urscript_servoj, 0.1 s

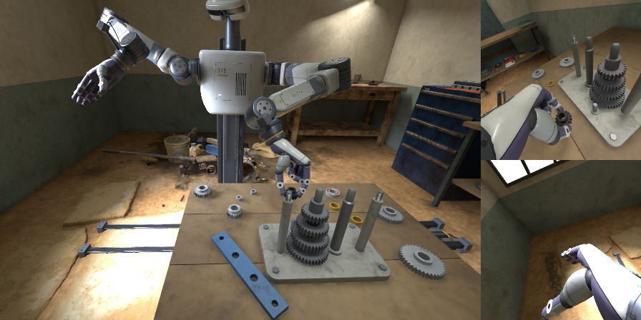R joints 24 123 -17 144 -113 80 3, 396 -458 267, 78 -8 -62, -31 -91 -27, 96, tips 15 -12 123, 21 106 124, 4 106 125, -13 107 122, -28 104 102. L joints 95 20 -109 84 59 -92 151, 663 146 76, 34 -8 -94, -23 -97 0, 15, tips 16 -26 124, 15 -67 126, 7 -45 63, -10 -41 57, -22 -41 51. Torso joints 602. Base. Camera 1124 -23 386, -90 6 -43, 5 100 3
servoj([0.4185, 2.1507, -0.3001, 2.5048, -1.9705, 1.3938, 0.0443]) # right
rq_move(0) # right
set_thumb([0.015, -0.012, 0.123]) # right
set_index([0.021, 0.106, 0.124]) # right
set_middle([0.004, 0.106, 0.125]) # right
set_ring([-0.013, 0.107, 0.122]) # right
set_little([-0.028, 0.104, 0.102]) # right
servoj([1.6569, 0.3505, -1.9065, 1.4583, 1.0341, -1.6068, 2.6306]) # left
rq_move(216) # left
set_thumb([0.016, -0.026, 0.124]) # left
set_index([0.015, -0.067, 0.126]) # left
set_middle([0.007, -0.045, 0.063]) # left
set_ring([-0.010, -0.041, 0.057]) # left
set_little([-0.022, -0.041, 0.051]) # left
set_torso([0.602])
set_base([0.000, 0.000, 0.0000])

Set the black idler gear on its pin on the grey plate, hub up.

servoj([0.4229, 2.1527, -0.3005, 2.5027, -1.9660, 1.3917, 0.0392]) # right
servoj([1.6515, 0.2003, -1.9020, 1.1354, 1.1013, -1.6064, 2.5542]) # left
rq_move(255) # left
set_thumb([0.017, -0.039, 0.121]) # left
set_index([0.016, -0.054, 0.123]) # left
set_middle([0.007, -0.046, 0.062]) # left
set_ring([-0.010, -0.043, 0.056]) # left
set_little([-0.021, -0.041, 0.051]) # left
set_torso([0.600])
